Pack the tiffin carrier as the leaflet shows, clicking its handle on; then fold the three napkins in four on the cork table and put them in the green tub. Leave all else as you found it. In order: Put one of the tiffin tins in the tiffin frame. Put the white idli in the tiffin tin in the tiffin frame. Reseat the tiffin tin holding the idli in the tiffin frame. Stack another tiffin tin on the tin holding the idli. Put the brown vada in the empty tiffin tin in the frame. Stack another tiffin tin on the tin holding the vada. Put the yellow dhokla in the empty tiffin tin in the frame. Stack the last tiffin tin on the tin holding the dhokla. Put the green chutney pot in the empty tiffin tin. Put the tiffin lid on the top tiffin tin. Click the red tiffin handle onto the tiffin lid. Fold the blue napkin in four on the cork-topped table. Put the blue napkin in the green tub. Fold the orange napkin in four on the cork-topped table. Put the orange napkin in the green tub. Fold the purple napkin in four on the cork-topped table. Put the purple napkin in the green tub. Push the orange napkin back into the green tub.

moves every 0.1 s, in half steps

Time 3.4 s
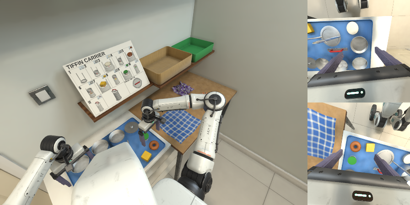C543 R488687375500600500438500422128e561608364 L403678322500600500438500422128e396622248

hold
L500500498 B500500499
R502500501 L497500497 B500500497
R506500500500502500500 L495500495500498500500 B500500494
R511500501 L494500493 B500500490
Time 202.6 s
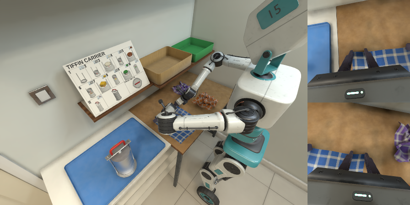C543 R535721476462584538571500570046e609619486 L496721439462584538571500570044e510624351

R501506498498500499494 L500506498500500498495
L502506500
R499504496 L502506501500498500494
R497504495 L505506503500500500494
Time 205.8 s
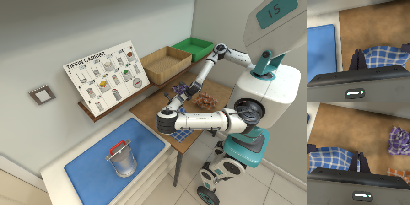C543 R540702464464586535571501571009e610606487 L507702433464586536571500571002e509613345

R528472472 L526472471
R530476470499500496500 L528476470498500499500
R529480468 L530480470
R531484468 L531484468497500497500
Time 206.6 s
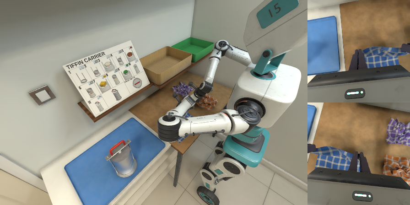C543 R554695450466588534571500571009e610599485 L521695418466588534571500570002e510609334

R534504465497500497500 L534506465
R533510465 L534510465498500499500
R531514468e485504481 L531514466
R531518468500500498500 L529518468500500498500e504510491
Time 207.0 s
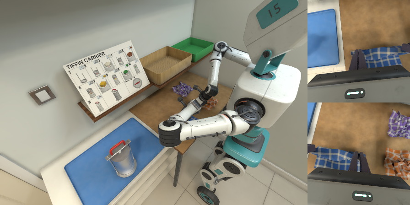C543 R561697442467588533571500571009e607601482 L529697410467588533571500571002e511612330

R529522468499500496500 L531522468499500496500
R530526470497500497500 L528524470497500497500
R526526473 L518522481
R515518484 L507512494
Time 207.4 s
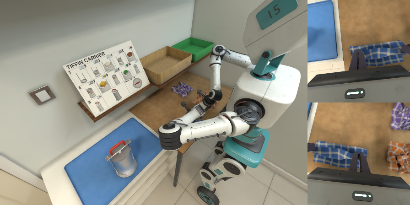C543 R567702436468589532571500571009e604605479 L533702405468589532571500571002e511615328

hold
L500500500
hold
hold
hold
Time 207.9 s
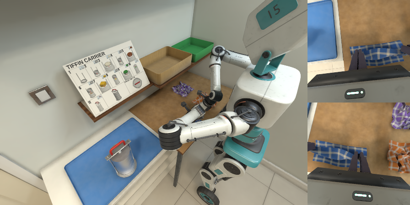C543 R567703436468589532571500571009e603606478 L534702405469589532571500571002e511615328

R495494505 L495494505
R491486513 L491486513
R484476520 L484476520
R480468526498500499500 L479468524
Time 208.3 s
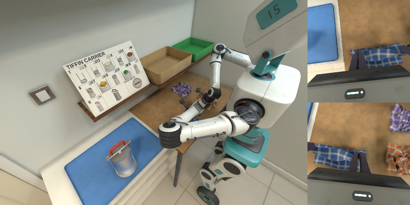C543 R565699439469590531571500571009e605603480 L531698408468589532571500571002e511613329

R474464529 L476464529498500499500e499472513
R475464531 L475464531e498466515
R473462533 L475462531
R473462532 L476462529
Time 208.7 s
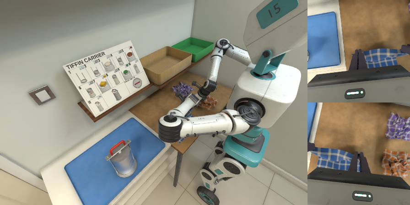C543 R559690446469590531571500571009e610598485 L525689415469590531571500571002e511607332

R475462531500500498500 L476462529
R475462531 L475462531500500498500
R475460533 L477462531
R477458532e521476509 L481460530
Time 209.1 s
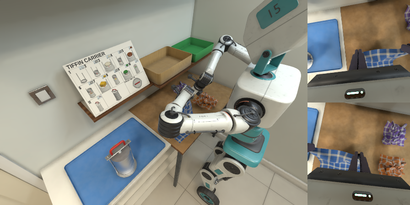C543 R553681453470590530571500571009e615593489 L520681422470590531571500571002e511602334

R483458529498500499500e523474509 L484458527498500500500
R486456528 L488456526498500499500
R488452528 L490454527e504468517
R492452527500500498500 L492452527498500499500e503472520
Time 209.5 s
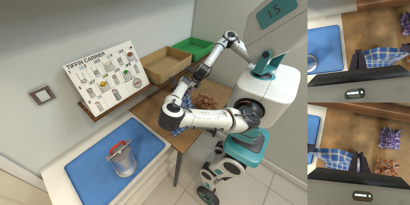C543 R551671459471591529571500571009e620588491 L518671428471591529571500571002e512597338

R494452526 L494452524498500499500e505474519
R494452526498502499500 L493454522498500499500
R494450526497502497500 L494454524
R492450525 L494454524500500498500
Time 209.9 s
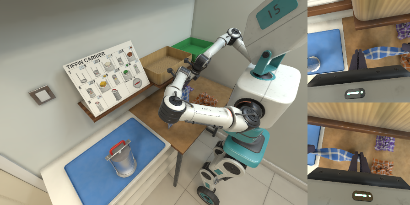C543 R549660465473592527571500570009e625584493 L516660433472592528571500571002e513592342

R493456522500500498500 L493456522500500498500
R495462520 L495462520498500499500
R498472515 L498472515
R497482511500500500500 L498482509
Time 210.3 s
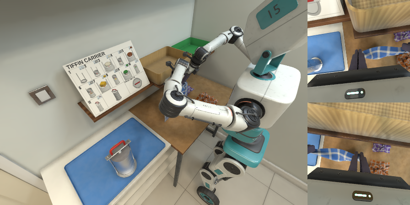C543 R548653469473592527571500570009e628582493 L516653437473593527571500570002e514588346

R499492504 L497492505
hold
R500500500 L500500500
hold
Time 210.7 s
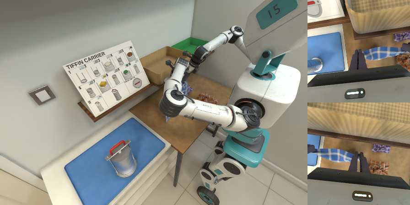C543 R548652470473593527571500570009e628582493 L515652437473592527571500570002e514588347

hold
hold
hold
hold
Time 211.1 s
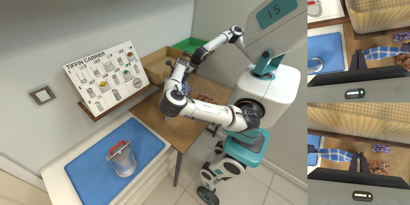C543 R548652470473592527571500570009e628582493 L515652437473592527571500571002e514588347

hold
hold
hold
hold
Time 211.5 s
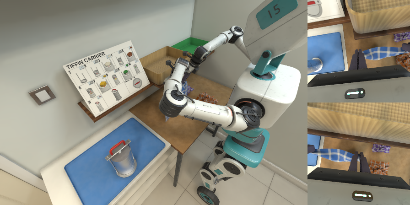C543 R548652470473592527571500570009e628582493 L515652437473592527571500571002e514588347

hold
hold
hold
hold
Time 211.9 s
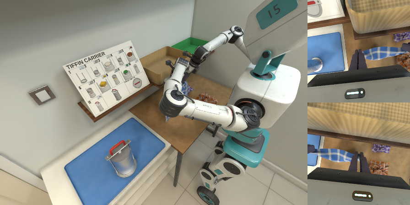C543 R548652470473592527571500570009e628582493 L515652437473592527571500571002e514588347

hold
hold
hold
hold
hold
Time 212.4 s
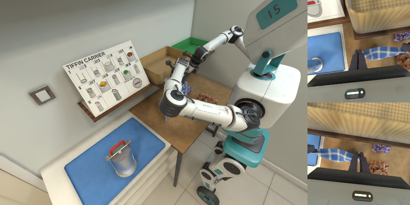C543 R548652470473592527571500570009e628582493 L515652437473592527571500571002e514588347

hold
hold
hold
R501508498 L501508498
R505516495 L505516495
